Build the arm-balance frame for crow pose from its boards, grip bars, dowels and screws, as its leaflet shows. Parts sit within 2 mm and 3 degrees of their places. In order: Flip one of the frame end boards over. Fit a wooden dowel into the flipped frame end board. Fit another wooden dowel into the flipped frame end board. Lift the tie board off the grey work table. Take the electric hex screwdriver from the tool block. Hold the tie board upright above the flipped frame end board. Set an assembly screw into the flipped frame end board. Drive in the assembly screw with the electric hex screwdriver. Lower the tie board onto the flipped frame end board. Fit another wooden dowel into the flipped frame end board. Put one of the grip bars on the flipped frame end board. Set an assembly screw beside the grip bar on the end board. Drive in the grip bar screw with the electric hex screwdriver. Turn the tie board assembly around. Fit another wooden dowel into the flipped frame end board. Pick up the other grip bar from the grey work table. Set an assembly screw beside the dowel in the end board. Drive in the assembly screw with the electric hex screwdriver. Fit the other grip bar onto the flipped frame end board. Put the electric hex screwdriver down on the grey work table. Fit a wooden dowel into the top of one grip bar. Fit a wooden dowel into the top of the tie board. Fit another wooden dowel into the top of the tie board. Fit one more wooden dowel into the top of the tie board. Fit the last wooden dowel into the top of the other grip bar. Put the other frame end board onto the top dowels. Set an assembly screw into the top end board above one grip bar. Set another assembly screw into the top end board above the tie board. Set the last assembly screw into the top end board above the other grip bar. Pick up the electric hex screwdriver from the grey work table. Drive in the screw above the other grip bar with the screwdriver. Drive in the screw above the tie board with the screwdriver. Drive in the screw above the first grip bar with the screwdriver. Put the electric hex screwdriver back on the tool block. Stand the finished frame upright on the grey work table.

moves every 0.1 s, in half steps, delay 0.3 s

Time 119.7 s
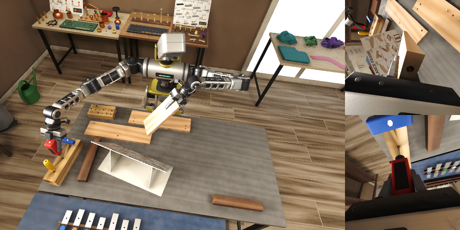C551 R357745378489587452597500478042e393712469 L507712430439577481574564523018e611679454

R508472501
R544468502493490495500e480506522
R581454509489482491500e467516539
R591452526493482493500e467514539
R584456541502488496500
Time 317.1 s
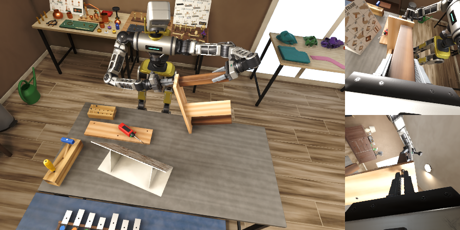C551 R515696471593466486466406506009e408739517 L568675459425565513516499599052e600668517

R500498502500500498540
R500498502500500498540
R500498500500500500540
R498500500500500500517
hold
hold
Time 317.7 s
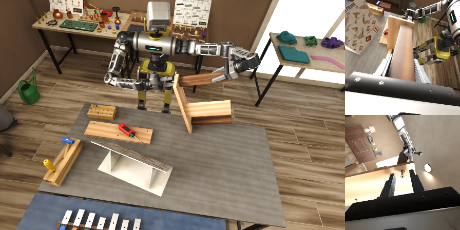C551 R516696471593465486466406506049e409739517 L568675459425565513516499599052e600668517

R488504503
R464512505
R456514506
R470510507
R478514498508502501500
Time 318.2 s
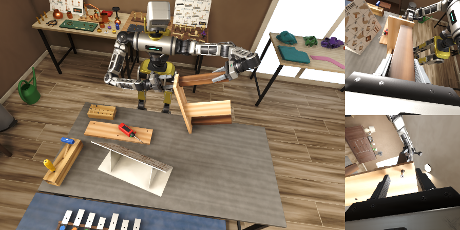C551 R515696471593465486466406505066e408740518 L568675459425565513516499599052e600668517

R469532485522504504500
R458544476535504507500
R454548474537504507500
R454548476537504507500e455486518
R454548476537504507500
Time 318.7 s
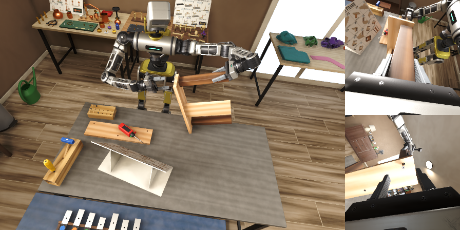C551 R505701470593468481467405499066e400741523 L568675459425565513516499599052e600668517

R454548474537506507500
R454548474537506507500e463476511
R456548476537504507500e467476511
R456550478537504507500e467472509
R454548478537506507500e468468505
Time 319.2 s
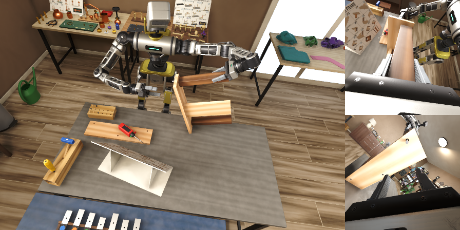C551 R493715463593483469473410467066e388736527 L568675459425565513516499599052e600668517

R454550476537506507500
R454548476537508505500
R454548478537510505500e481480508
R452550476534512503500e483482508
R452548476532514501500e484480503
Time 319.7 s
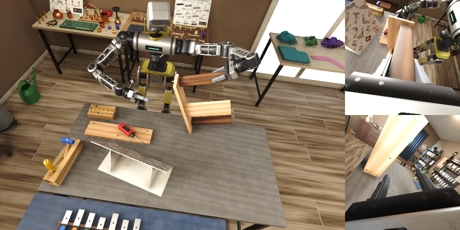C551 R480728456592501461475425438066e379729529 L568675459425565513516499599052e600668517

R452548476534516501500e484478503
R454548476534518501500
R452550476532520501500
R452548476532520501500
R452548476532518501500
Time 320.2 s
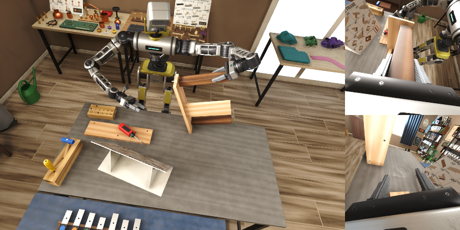C551 R467742450587517454468449420066e375723531 L568675459425565513516499599052e600668517

R452548478532518501500e497482492
R452550478534520501500
R452548478534520501500
R452548478532518501500
R452548478532518501500
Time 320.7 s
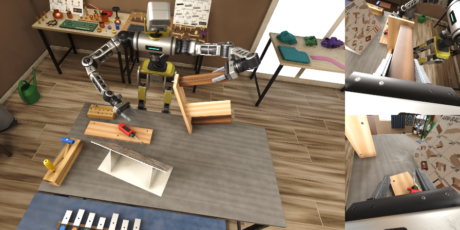C551 R454755443578533447453475415066e372718530 L568675459425565513516499599052e600668517

R463538485526514500500
R481518494512508501500
hold
hold
hold
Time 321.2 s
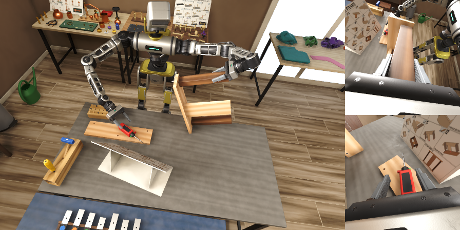C551 R442768437569549447439499421066e374713526 L568675459425565513516499599052e600668517

hold
R504522498
R507542493500498498500
R509548493
R507544493
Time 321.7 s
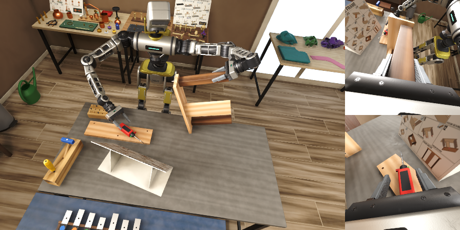C551 R441769437568550446438499421066e374712526 L568675459425565513516499599052e600668517

R507542493
R508540495
R504524498
hold
hold
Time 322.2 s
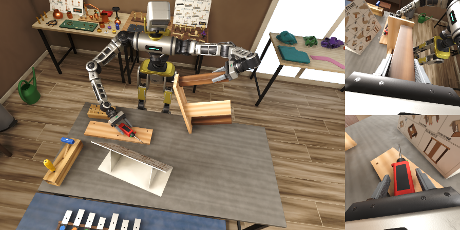C551 R444781435569550447439500421066e380722524 L568675459425565513516499599052e600668517

hold
R500500500500500500460
R500500502500500500460
R500500502500500500460
R500500502500500500490
R500484502500500500490
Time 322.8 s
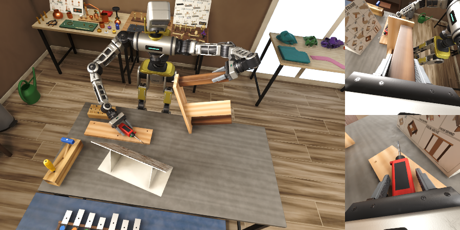C551 R444783435569550447439500421054e381725524 L568675459425565513516499599052e600668517

R502458504500500500490
R509432511498496496500
R519422530497490492500
R528418544495484488500
R535416551495482488500
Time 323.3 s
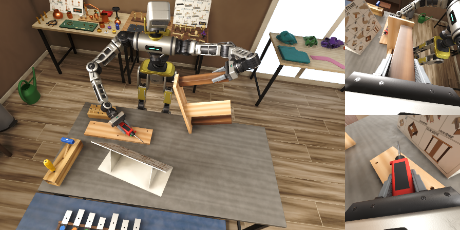C551 R445780435568550447439500421042e379722524 L568675459425565513516499599052e600668517

R539416555495482488500
R539416555495480486500
R537416555495480486500
R537416557495480486500
R537416557495480486500
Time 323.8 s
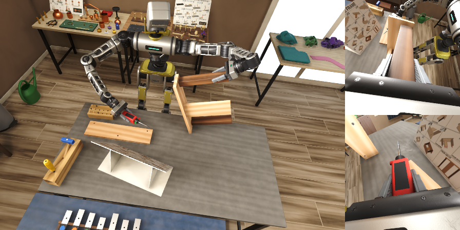C551 R452758447579542455450502413042e371713529 L568675459425565513516499599052e600668517

R537416557495480486500
R537416555495482486500
R535416555495482486500
R537418557495480486500
R537420555495482488500
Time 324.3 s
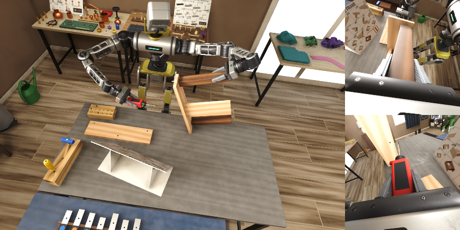C551 R463736462590530470467503406042e367709534 L568675459425565513516499599052e600668517

R538432541495486490500
R540452521497492494500
R533474507500496496500
R516490501
hold
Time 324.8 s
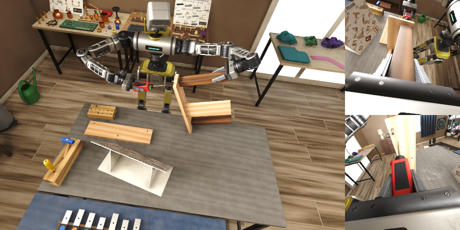C551 R473715476597519483483501401042e366706534 L568675459425565513516499599052e600668517

hold
hold
hold
hold
R498498502
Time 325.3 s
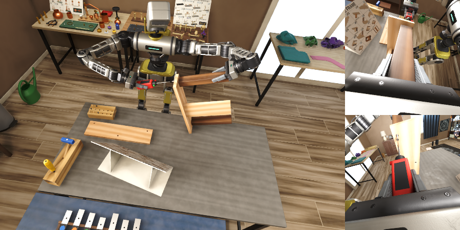C551 R478711477597518485485501401042e368705530 L568675459425565513516499599052e600668517

hold
hold
hold
R508494499
R516492499
R514492499
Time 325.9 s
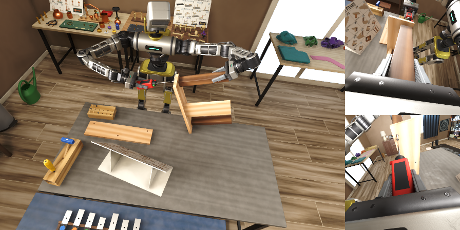C551 R477711477597518485485501401042e368705531 L568675459425565513516499599052e600668517

R508494499
R504496502
R504496502
R508496501
R510496499
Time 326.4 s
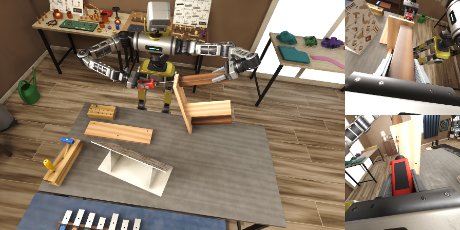C551 R480710476597518485485501401042e369704528 L568675459425565513516499599052e600668517

R512494499
R514492499
hold
R512494501
R512494501
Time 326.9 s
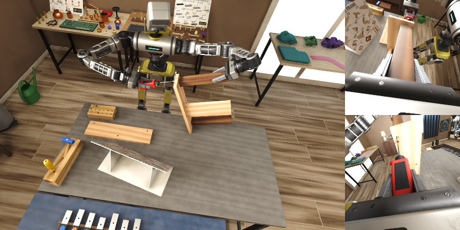C551 R482710476597518485485501401042e370704527 L569675459425565513516499599052e599668517

R514492503
R514492503
R514492503
R514492503
R516492501
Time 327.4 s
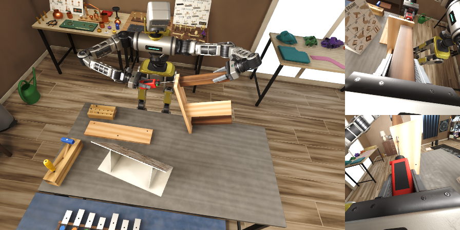C551 R482709475597518485484500401042e371703526 L570674459425565513515498599052e599668517

hold
hold
L488496503498502500500
hold
hold
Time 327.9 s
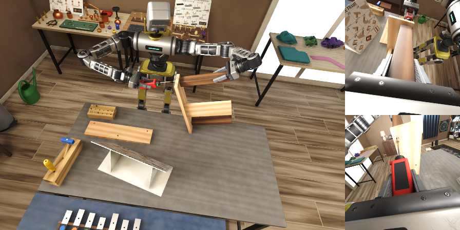C551 R483709475597518485484500401042e371703526 L570674459425565513515498599052e599668517

hold
hold
hold
R510494503
R510494503
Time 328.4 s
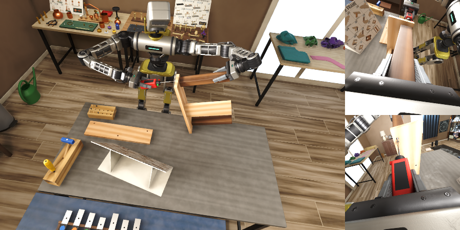C551 R483709475597518485484500401042e371703525 L569674459425565513515498599052e599668517

R512494503
hold
R512494501
hold
R512494501
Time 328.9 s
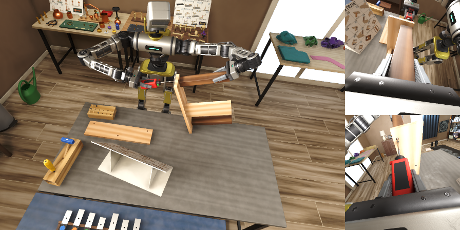C551 R484708475597518484484499401042e371702525 L569674459425565513515497599052e599668517

hold
R512494503
R512494503
R512494503
R512494501
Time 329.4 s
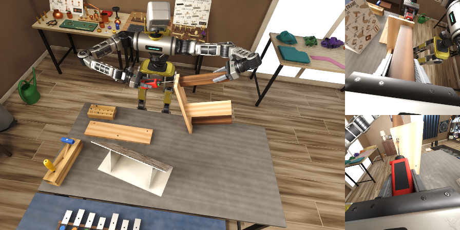C551 R485708475597518484484499401042e372702525 L569674459425565513515497599052e599668517

R514494501
hold
R514494503
hold
R514492503
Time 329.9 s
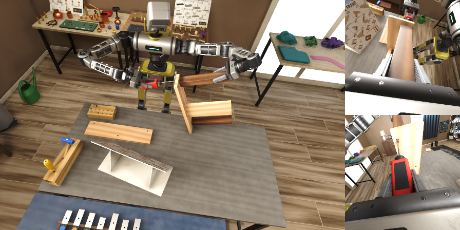C551 R485708475597518484484499401042e372702524 L570674459425565513515497599052e599668517

hold
R514492503
R514494503
R514494503
R514494501
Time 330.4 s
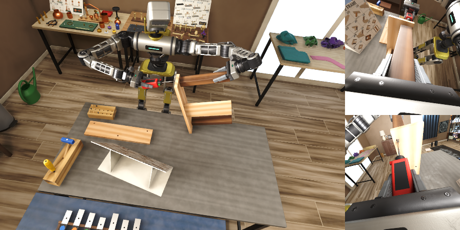C551 R486708475597518484484498401042e372701524 L570674459425565513515497599052e599668517

R514492501
R514492503
R516492503
hold
hold
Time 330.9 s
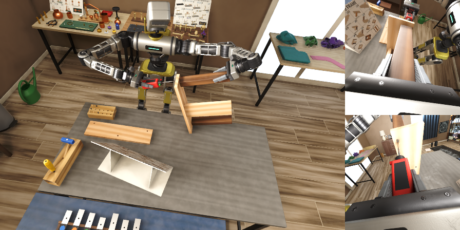C551 R486707475597518484484498401042e373701523 L570674459425565513514497599052e599668517

R514492503
R516492503
hold
R516492503
hold
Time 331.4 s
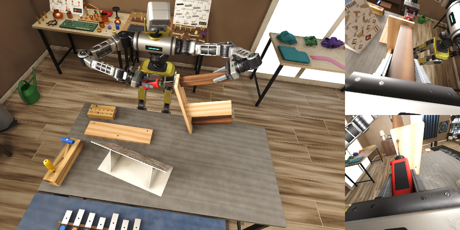C551 R487707474597518484484498401042e373701523 L570674459425565513514497599052e599668517

R516492503
R516492503
R516492503
R516492503
R516492503
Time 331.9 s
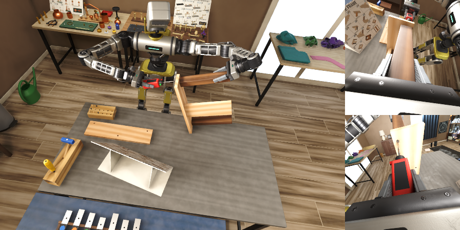C551 R488707474597518484484498401042e373700522 L570674459425565513514497599052e599668517

R516492503
R516492505
R516492505
R516492505
R516492505
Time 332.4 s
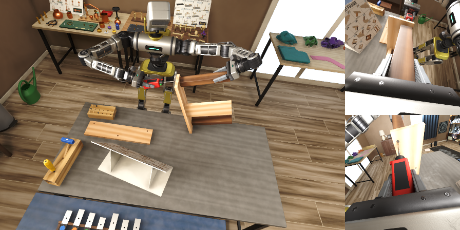C551 R488707474597519484484497401042e374700522 L570674459425565513514497599052e599668517

R518492502
hold
R516492505
R516492505
hold
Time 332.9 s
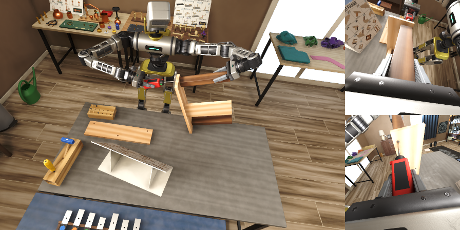C551 R489706474597519483484497401042e374699521 L570674459425565513514497599052e599668517

hold
hold
hold
R510492505504498496500
R505494506500500496500
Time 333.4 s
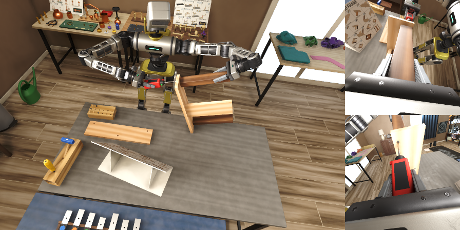C551 R489706474597519483483496401042e374699521 L570674458425565513514496599052e599668517

R493498507
R479504508
R467508509
R459510508
R466508505
